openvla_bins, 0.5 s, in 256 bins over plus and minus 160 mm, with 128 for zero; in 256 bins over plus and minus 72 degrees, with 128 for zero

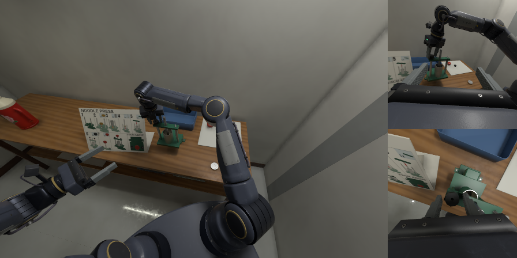R -218 -45 739, -5 50 86, 97 -18 16, 46. L -320 103 468, 65 -51 56, 75 40 -52, 110. Base. Camera 788, 0 -67 -74

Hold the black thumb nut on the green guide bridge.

128 128 129 110 131 125 108 128 128 128 128 128 128 255 128 128 128
